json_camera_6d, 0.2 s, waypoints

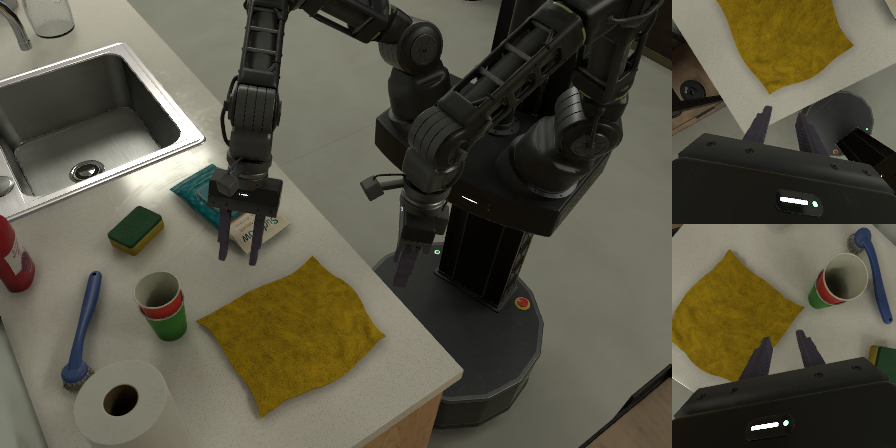R -166 51 1018, -18 84 51, -98 -17 -5, 40. L 107 72 975, -12 71 69, 11 -68 72, 40. Camera 917, 0 -67 -74
{"right": {"position": [-0.166, 0.051, 1.018], "rotation": [-0.044, 0.511, -0.859, -0.983, -0.173, -0.053], "gripper": 0.040}, "left": {"position": [0.107, 0.072, 0.975], "rotation": [-0.986, -0.164, -0.004, 0.110, -0.681, 0.724], "gripper": 0.040}}

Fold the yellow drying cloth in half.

{"right": {"position": [-0.145, 0.050, 1.032], "rotation": [0.074, 0.561, -0.824, -0.987, -0.076, -0.141], "gripper": 0.040}, "left": {"position": [0.098, 0.088, 0.985], "rotation": [-0.959, -0.257, 0.124, 0.267, -0.657, 0.705], "gripper": 0.040}}
